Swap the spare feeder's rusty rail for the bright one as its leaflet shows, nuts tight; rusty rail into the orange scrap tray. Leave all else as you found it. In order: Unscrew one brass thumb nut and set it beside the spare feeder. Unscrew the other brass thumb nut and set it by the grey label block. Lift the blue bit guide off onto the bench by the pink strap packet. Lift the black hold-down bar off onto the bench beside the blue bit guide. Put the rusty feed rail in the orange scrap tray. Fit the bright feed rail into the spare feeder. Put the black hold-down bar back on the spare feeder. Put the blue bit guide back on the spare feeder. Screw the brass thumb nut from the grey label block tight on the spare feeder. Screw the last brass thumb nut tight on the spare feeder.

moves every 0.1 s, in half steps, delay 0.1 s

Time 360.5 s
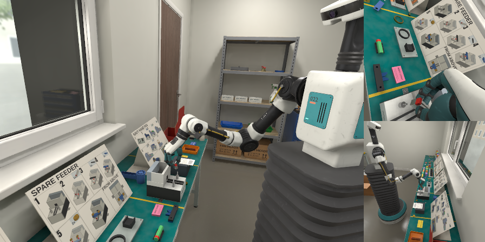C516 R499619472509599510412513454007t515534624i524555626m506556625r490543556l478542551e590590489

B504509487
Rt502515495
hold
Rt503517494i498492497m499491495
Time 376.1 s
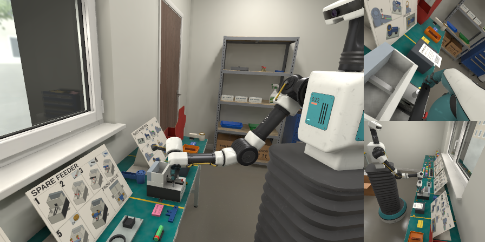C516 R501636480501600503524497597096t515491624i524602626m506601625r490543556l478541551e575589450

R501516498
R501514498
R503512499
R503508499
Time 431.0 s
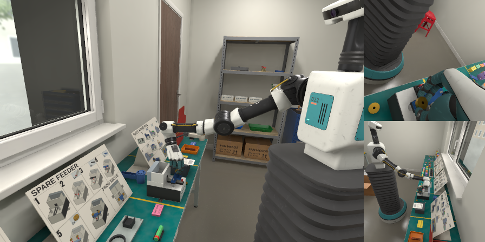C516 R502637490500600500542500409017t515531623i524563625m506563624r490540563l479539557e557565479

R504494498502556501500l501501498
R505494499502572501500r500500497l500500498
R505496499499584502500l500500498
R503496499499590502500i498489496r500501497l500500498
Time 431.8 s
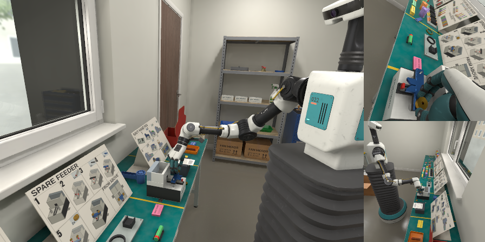C516 R503637490501600500436501423016t514531624i524562625m506563625r490541557l478541552e593580501

R502496497502584501500t504523492r500501499l500501499
R502496497502586501500
R502494497502588501500
R502496497502592501500t505522492m499488495r499502499
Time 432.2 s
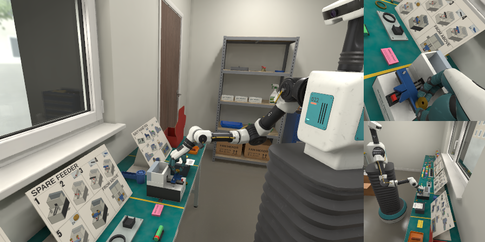C516 R503637490500600500403500475016t514532624i524562625m507563625r490542556l478542551e605585500

R501496498502598501500
R499498497501604498500
R499498497501608498500
R499496497501612498500
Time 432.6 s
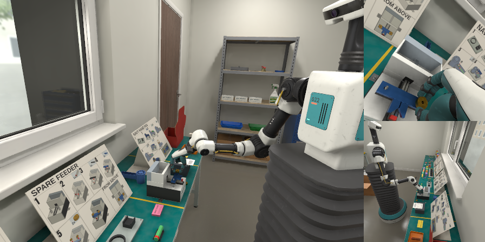C516 R503637489500600499411500545016t515532624i524563625m506563625r490543556l478542551e607595483

R499496497501612498500
R499496497504612498500
R499496497504612498500
R499496497501612498500
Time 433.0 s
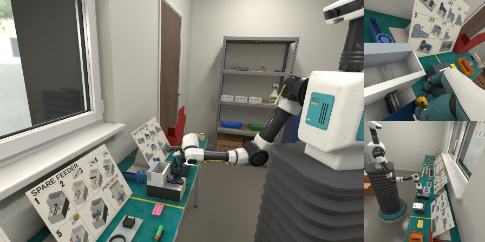C516 R503637489499600499472500596016t516532624i524563625m506563625r490543556l478542551e593597464

R501496498501612498500
R501496498501612498500
R501496498499610497500
R501494498499598497500
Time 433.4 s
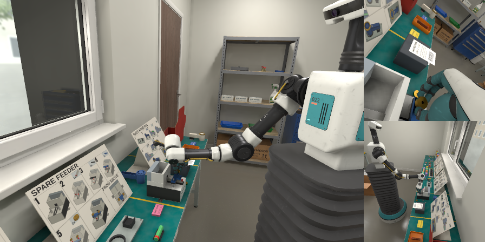C516 R503637489499600500542501591016t516532624i524563625m506563625r490543556l478542551e573587457

R503494499499586497500
R503494499501574498500t501521492i498488496
R503494499501544498500
R504494498500516500500
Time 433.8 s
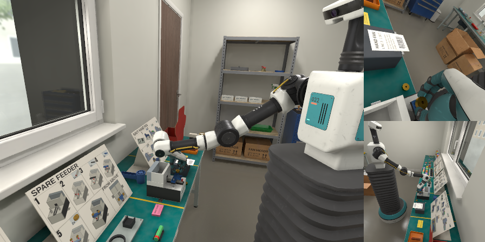C516 R502637489500600501591500542016t515532624i524563625m506563625r490543556l478542551e555571457

hold
hold
R504494498498498499500t501515495i498492497m500492496
R504494498500492500500t500505499i500498499m500498499
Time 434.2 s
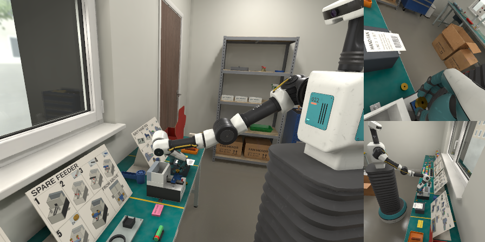C516 R502637489500600500592500540016t515532624i524563625m506562625r490543556l478542551e554568458

R504494498500478500500t500499500i500501500m500501500
R504496498500458500500t500497500i500503500m500503500
R504496498500432500500t500495500i500505500m500505500
R504496498500410500500t499492500i500508500m500508500r500499502l500499501
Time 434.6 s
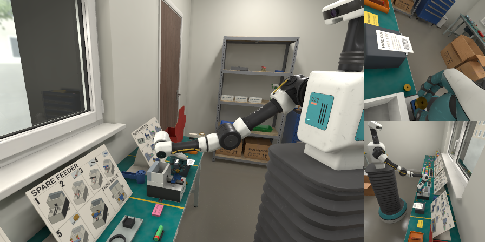C516 R502637489500600500580500560022t515529624i524566625m506565625r490543556l478542551e558574457

R504498498500396500500t500494500i500505500m500506500r500498506l501498505
R504498498502390501500m501503500r500498504l501498504
R503496499502388501500r500499506l501499506
R503492499502388501500r500499505
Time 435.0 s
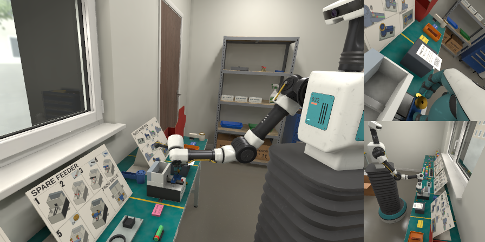C516 R503637489500600500527500596035t515522624i524572625m506572625r490541560l478540555e577590457

R503490499500388500500l500500504
R503488499500388500500r500500502
R503488499499388502500
R503490499499388502500
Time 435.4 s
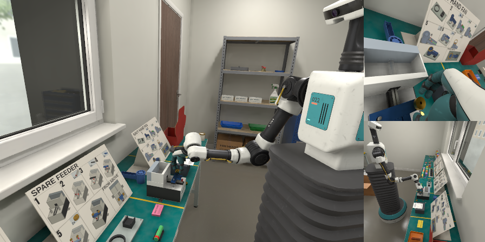C516 R503635489501600500439500579035t515522624i524572625m507572625r490540565l478539560e596597467

R500494500499388502500
R500496500497392501500
R500496500497400501500
R498496499497404501500
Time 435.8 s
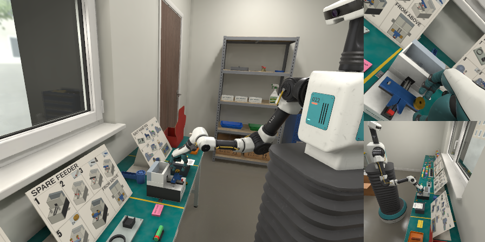C516 R504635489500600501402500520034t515522624i524572625m506570625r490540566l478540560e607593488

R497498498498410499500
R497498501498414499500
R497498501498416499500
R499498502498418499500
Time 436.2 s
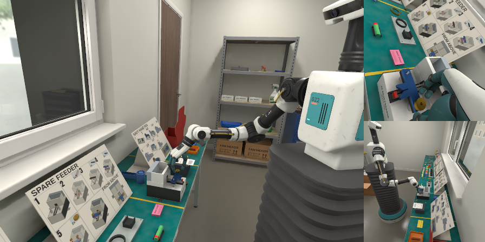C516 R503635490500600502415501447035t515522624i524572625m507572625r490540566l478540560e604583502

R500500500497416498500
R498502499497414498500
R497504498498410499500
R498504499498406499500
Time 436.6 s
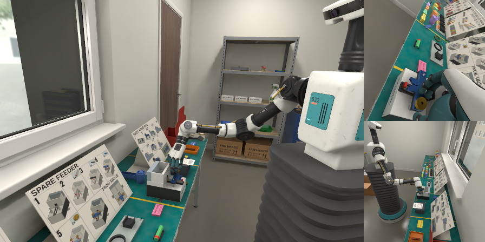C516 R503636490500600501462501407035t515522624i524572625m507572625r490540566l478540560e589579500

R499500497498414499500
R501496494499430497500
R505494496501440498500
R504494498501444498500
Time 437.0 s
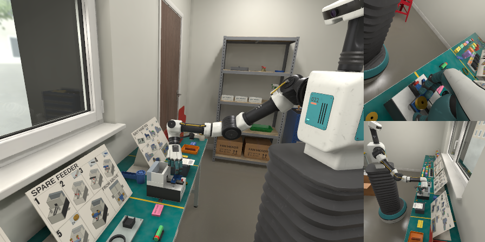C516 R502637490499600500520500402035t515522624i524572625m507571625r490540566l478540560e569573488

R504494498501458498500
R505494496501480498500
hold
R505494499
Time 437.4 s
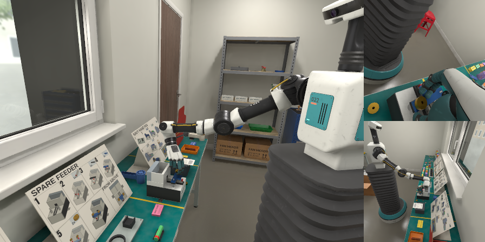C516 R502637490500600500543500410035t515522624i524572625m507572625r490540566l478540560e557565479

hold
hold
Rt500505500i500495500m500494500
Rt500511500i500489500m500488500
Ri500489500m500488500
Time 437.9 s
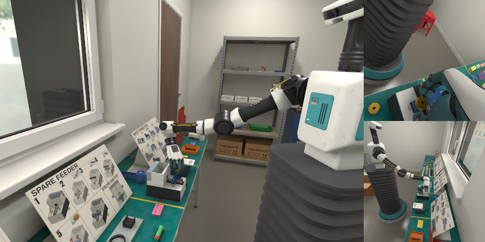C516 R502637490500600500543500410034t515522624i524571625m507571625r490540566l478540560e557565479

Rt500508500i500495500m500495500
Rt500503499i499498499m499498499
Rt501513496i498494498m499494497r500500498l501500498
Rt502521492i498489496m499489494r500500497
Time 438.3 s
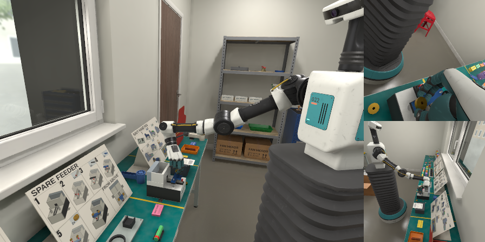C516 R502637490500600500543500410019t515529625i524563626m506563626r490540566l478540560e557565479

Rt503523491i498488496m500488494l501500497
R504494498500502500500t503523491i498486495m500487494r500500497
R504494498500522500500i498487496r500500497l501500498
R505494499502544501500m499487495l500500498
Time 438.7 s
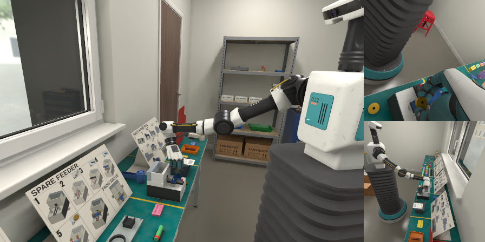C516 R502637490500600500541500409016t515531624i524563625m507562625r490540562l479540556e557565479

R505496499502562501500r500500497l500500498
R505496499499576502500
R505496499499586502500r500501497l500501498
R505496499500592500500
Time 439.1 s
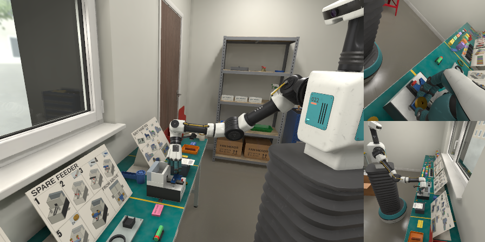C516 R502637490500600501494501400016t515531624i525562625m506562625r490540559l479540554e573575490

R505496499500596500500
R504496498499594502500r500501499l500501498
R505496496499588502500
R505496496501586503500
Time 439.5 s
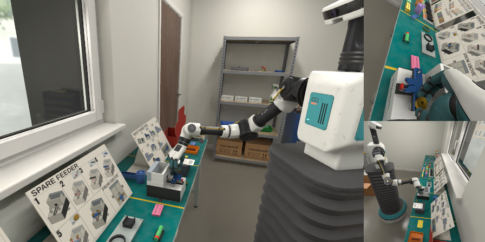C516 R503637490501600500432501426016t515531624i525562625m506562626r490542557l478541552e594580502

R503496495501586503500r500501499
R503496495499584502500
R503496495500588500500
R503496495502592501500
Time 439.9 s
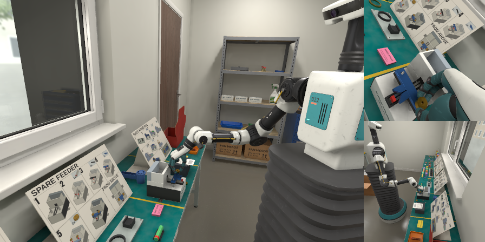C516 R503637490500600500404500472016t514531624i525562625m506562626r490542556l478542551e606586499

R502496497503600499500
R499498497501606498500
R500496496501610498500t505522492i497487495m499484492
R502496497501612498500
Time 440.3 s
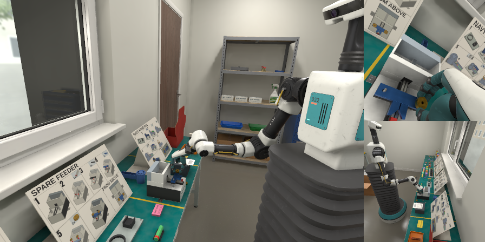C516 R503637489500600500414500550016t513532623i525562625m506563626r490542556l478542551e606596482

R502496497501612498500
R502496497501612498500
R502496497503602499500
R502494497503580499500
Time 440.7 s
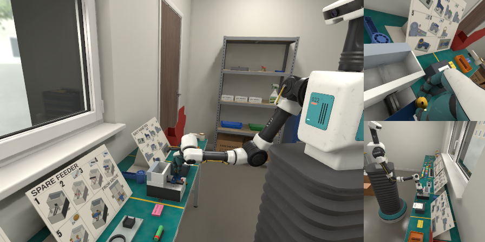C516 R503637489500600499476501597016t513531624i524562625m506562625r490542556l478542551e592597464

R502494497501552498500t507524492i497488496m499486494
R502494497501524498500
R504494498500508500500t509523492
hold
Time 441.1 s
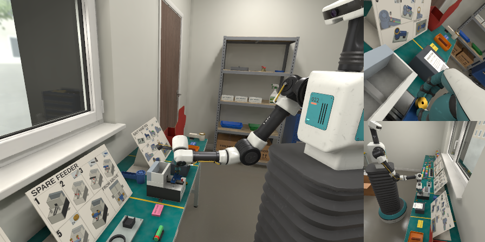C516 R503637489500600500508500600015t512532624i525562625m505562626r490542556l478542551e582593458

hold
R502496497500516500500t510527489i496484494m500485493
R502496497500532500500t511533485i496481492m500482491
R499496497500542500500t511534484i496480492
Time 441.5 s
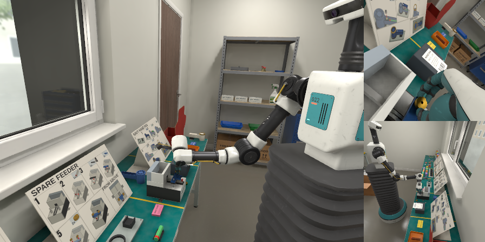C516 R503637489500600500512500599015t512532624i524563625m505561625r490542556l478542551e581592458

R499494497500544500500i497479492
R499494497500528500500
hold
hold
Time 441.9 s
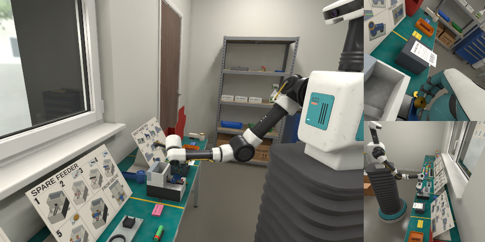C516 R503637489500600500537500593014t512532624i525562625m505559625r490542556l478542551e574588457

Rt509526489i496484494m500488494
Rt503509497i498494498m500496498
Rt500499500i500501500m500502500
R498492499t500497500i500503500m500503500
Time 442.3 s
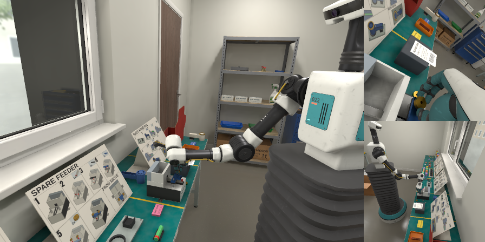C516 R503637489500600500538500593016t512531623i525563626m505560625r490542556l478542551e574588457

R499480497t501495500i500505500m500504500
R503468502500494500500t503491501i499509500m501510500r500500503l500499504
R520466517500472500500i499506500m501510500r500499504l500499503
R539474536500446500500t502496500i499502499m501506500r500498507l501498506
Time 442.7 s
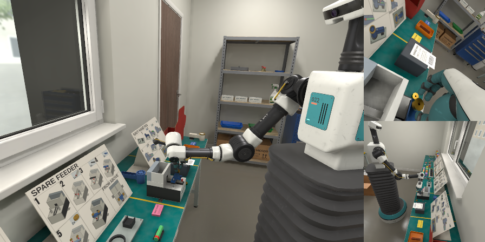C516 R503633490500600500534500594031t513524624i524571626m505569625r490542558l478541553e574588457

R553490548500424500500i500499500m501501500r500499504l500500503
R553506551500412500500t501500500r500500503l500500503
R543530540500406500500m500499500r500500502l500500502
R528548524500406500500
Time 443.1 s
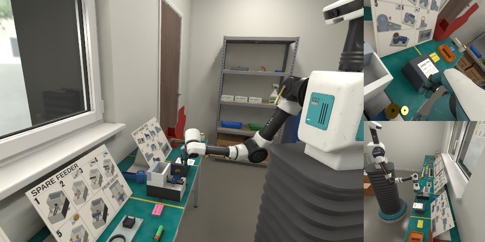C516 R512632499500600500486500599035t514522624i524571626m506572625r490541563l478540557e595596472

R514566508500408500500r500500502
R504576500499410502500r500500502l501500501
R499572497499422502500
R498560499499436502500
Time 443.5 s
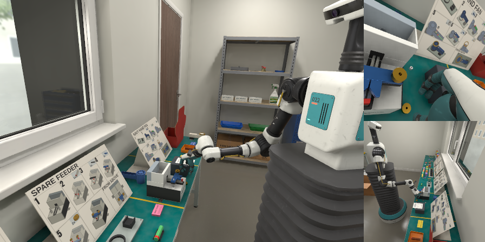C516 R516646502501600500426500568035t515522624i524571626m506572625r490541565l478540559e615594487

R500546500499452502500l500499500
R500536500499466502500
R498524499500482500500
R499516497
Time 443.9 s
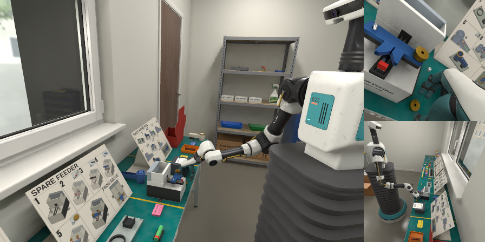C516 R516656502500600500406500535035t515522624i524571626m506572625r490541566l479539559e618592491

R499508497
hold
R501498498500500500500
hold
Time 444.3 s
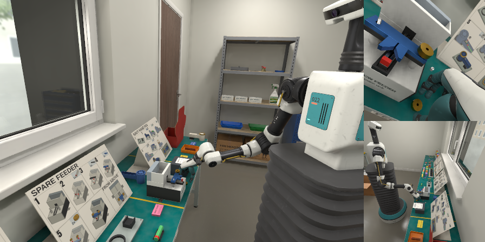C516 R515659502500600500405500533035t515522624i524571626m506572625r490541566l479539559e617593490

R500500500
R500508500500498500500
R500516500500496500500
R501516498
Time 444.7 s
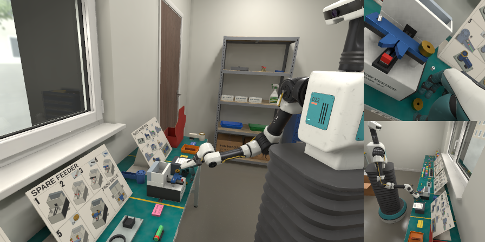C516 R516661503500600500405500531035t515522624i524571626m506572625r490541566l479539559e617593490

R499512497
R499510497
R499506497
R501502498
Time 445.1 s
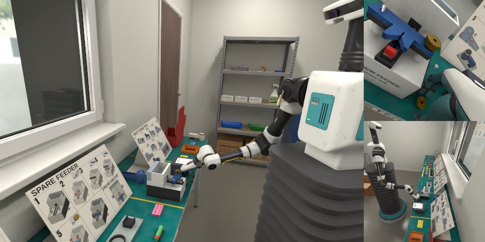C516 R516664502500600500405500531035t515522624i524571626m506572625r490541566l479539559e616594488

hold
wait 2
R498498499
R496498500
hold
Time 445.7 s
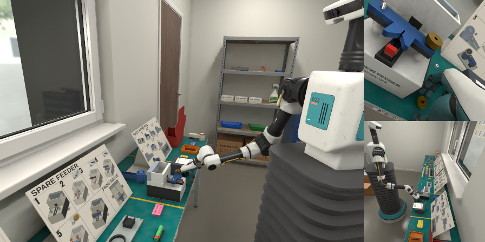C516 R516664503500600500405500531035t515522624i524571626m506572625r490541566l479539559e616594488

hold
hold
Rt500512500i500487500m500488500
hold
Rt500511500i499492499m500492500
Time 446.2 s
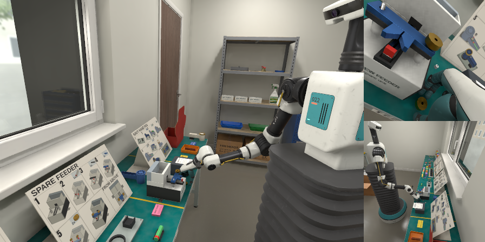C516 R515664503500600500405500531034t515522624i524571626m506571625r490541566l479539559e615594488

Rt500501500i499496499m500499500
Rt501508497i499494498m500496498r500500499l500501499
Rt502516494i498490497m500493496r500500497l501500498
Rt503521493i498488496m500491496l501500497
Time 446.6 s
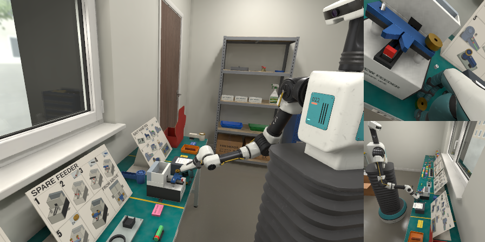C516 R515664503500600500405500531018t515529625i524562626m506563626r490541566l479539559e615594488

R499498497r500500497l501500497
R499490497i498488496m499491496r500500497
R499476497l500500498
R501454498r499500497l500500498
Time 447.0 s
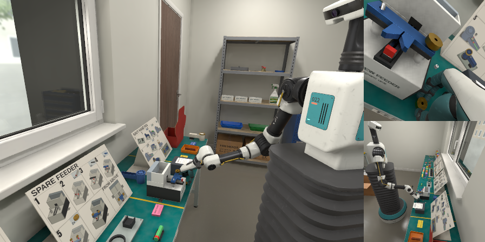C516 R515664503500600500405500531016t515530624i525561626m506562625r491541562l479539556e616594488

R501430498
R498408499500498500500t502520493m500491497r500501497l500501498
R498392496500494500500
R494396487500476500500
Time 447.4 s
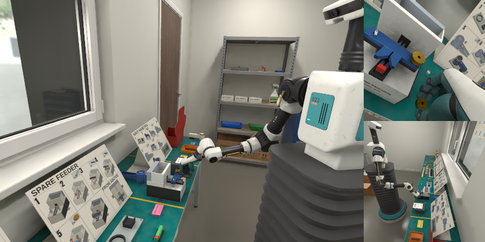C516 R515653503500600500405500531016t515530624i525561626m506562625r490540559l479539554e618590495

R486412473500444500500r500501498l500501499
R480442464498424499500
R479472461498418499500
R478490463500420500500
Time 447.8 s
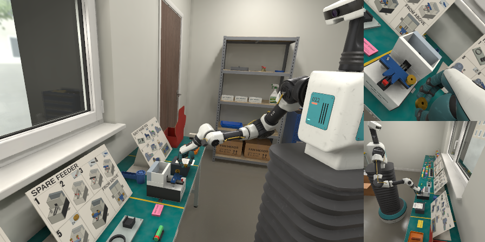C516 R513634499500600501400500503016t514531624i525561626m506562625r490542557l478541552e617578510

R478496463500420500500
R478496463500422500500
R478496463498420499500
R477496460498414499500
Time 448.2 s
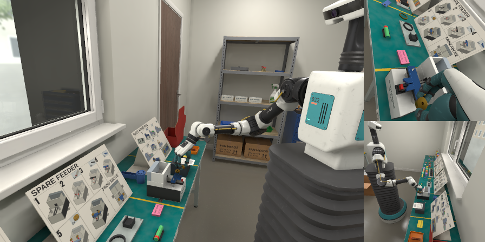C516 R509632491500600501419501441016t514531624i525561626m506562625r490542556l478541551e606576510

R476496459497410501500
R475498457500406500500
R476496455500406500500
R478496456500410500500
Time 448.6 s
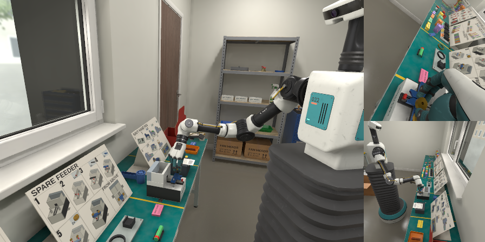C516 R504632483500600501472501404016t514531624i525561626m506562625r490542556l478541551e586580497

R482496461500420500500
R486496466501430498500
R491494473501444498500
R494494480503458499500
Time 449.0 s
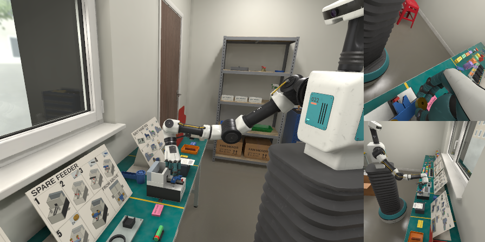C516 R499632475500600499531499405016t514531624i525561626m506562625r490542556l478541551e564574478

R497498486503470499500
R498504492502482501500
R500508496502490501500
R502508497
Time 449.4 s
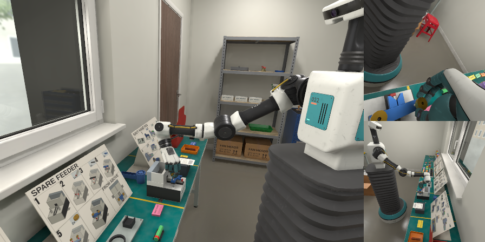C516 R497633472500600500553500415016t514531624i525561626m506562625r490542556l478541551e555567470

R504504498
Rt504519494i497488496m500490496r499501499l500501499
hold
hold
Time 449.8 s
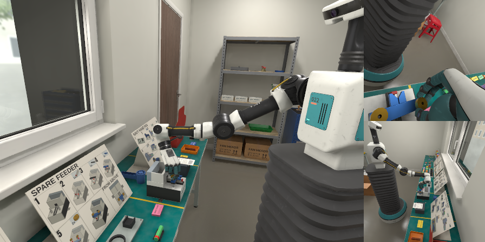C516 R497635471500600500554500416016t514531624i525561626m506562625r490542556l478541551e554566468

hold
hold
R507494497
hold
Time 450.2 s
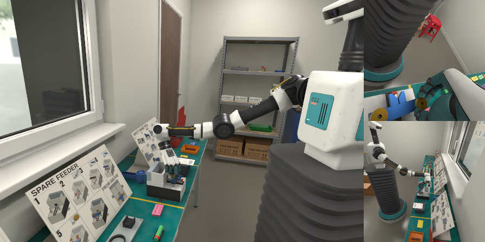C516 R497635471500600500554500416016t516530624i524561626m506561625r490543556l478542551e554566468

hold
Rt501520494
hold
hold
